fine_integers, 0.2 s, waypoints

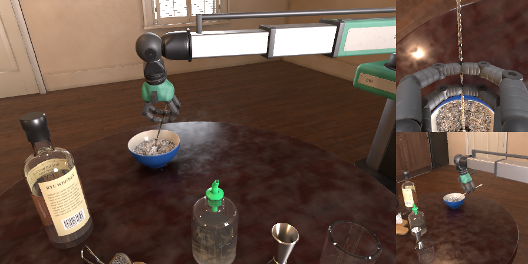R 835 -247 82, -14 -24 -96, -87 50 0, 0, tips 18 -8 130, 18 7 130, -18 7 130, -18 -7 130. Camera 1035 507 444, -34 -81 -47, -92 40 -2
83501,-24671,8214,14432,-25020,2045,0,1842,-787,12980,1842,654,13023,-1842,683,13024,-1842,-735,13039

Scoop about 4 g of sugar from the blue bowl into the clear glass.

83484,-24680,8248,14436,-25021,2035,0,1842,-103,12564,1842,-638,12114,-1842,-620,12126,-1842,657,12142
